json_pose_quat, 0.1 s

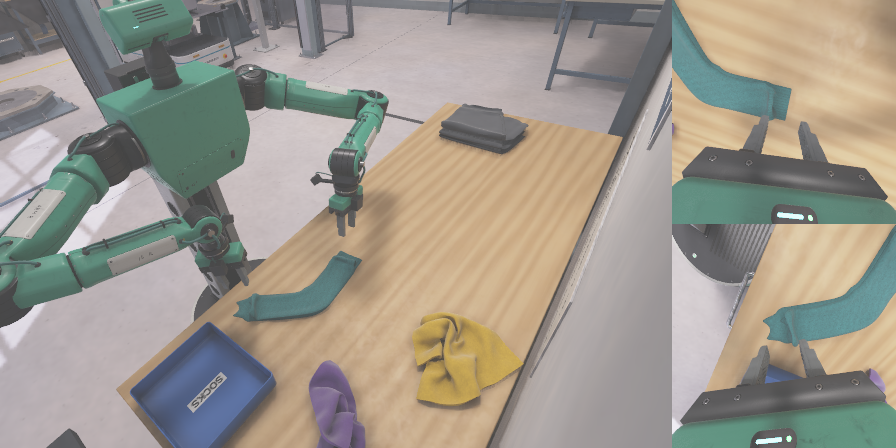R 423 -194 917, 6 5 -100, 74 66 8, 44. L 534 136 916, 3 -14 -99, -13 98 -14, 44. Base. Camera 1081 -445 1646, -53 52 -67, 76 64 -10
{"right": {"position": [0.423, -0.194, 0.917], "rotation": [0.019, 0.409, 0.912, 0.036], "gripper": 0.044}, "left": {"position": [0.534, 0.136, 0.916], "rotation": [0.011, -0.066, 0.995, -0.072], "gripper": 0.044}, "base": [0.000, 0.000, 0.000]}

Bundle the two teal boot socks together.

{"right": {"position": [0.427, -0.193, 0.900], "rotation": [0.012, 0.409, 0.912, 0.029], "gripper": 0.047}, "left": {"position": [0.535, 0.136, 0.916]}}
